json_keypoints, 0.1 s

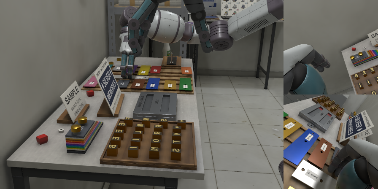R 800 -210 36, 2 1 -100, -2 100 1, 52, tips 21 22 153, 30 94 154, 6 94 154. L 580 468 291, 0 0 -100, -98 -20 0, 119, tips 22 14 152, 30 -130 154, 6 -130 154. Base. Camera 545 1114 415, 14 -93 -34, -99 -15 0
{"right": {"points": [797.2, -211.4, 155.8, 800.7, -245.5, 35.4, 799.3, -174.0, 36.4], "thumb": [21.5, 22.1, 153.1], "index": [29.8, 93.7, 154.3], "middle": [5.8, 94.3, 154.4]}, "left": {"points": [580.1, 468.9, 411.4, 511.6, 454.7, 291.7, 647.9, 482.3, 291.2], "thumb": [21.6, 13.5, 151.9], "index": [29.9, -129.7, 153.6], "middle": [5.8, -130.2, 154.5]}, "base": [0.0, 0.0, 0.000]}

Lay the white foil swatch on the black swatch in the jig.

{"right": {"points": [797.9, -211.4, 145.3, 801.3, -245.5, 24.9, 799.9, -173.8, 25.9], "thumb": [21.6, 22.5, 153.1], "index": [29.8, 93.7, 154.4], "middle": [5.8, 94.3, 154.3]}, "left": {"points": [580.1, 468.7, 411.3, 511.8, 454.4, 291.5, 648.0, 482.0, 291.2]}, "base": [0.1, -0.1, 0.000]}
